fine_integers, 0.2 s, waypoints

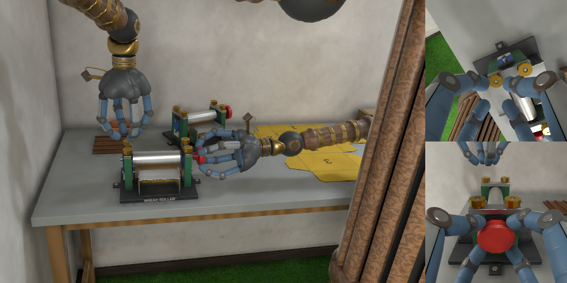R 438 289 91, 17 98 -11, 68 -20 -70, 49, tips 0 -34 177, 34 0 177, 0 34 178, -34 0 178. L 445 511 188, 0 0 -100, 98 19 0, 34, tips 0 27 179, 27 0 179, 0 -27 179, -27 0 179. Base. Camera -488 649 594, 84 -35 -41, -36 -93 6
43833,28887,9149,-16530,-5249,-7163,4874,0,-3402,17695,3398,15,17748,-50,3431,17769,-3433,-15,17766,44547,51071,18788,19956,24255,34,3372,0,2657,17862,2696,9,17854,-26,-2676,17884,-2660,5,17856,0,0,0

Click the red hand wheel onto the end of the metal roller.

43657,28628,9043,-16543,-5241,-7160,3382,0,-323,15930,-1072,53,14800,11,-1070,14881,1084,-55,14875,44536,51028,18805,19963,24257,44,3348,0,2646,17880,2682,19,17856,5,-2724,17890,-2640,57,17860,0,0,0
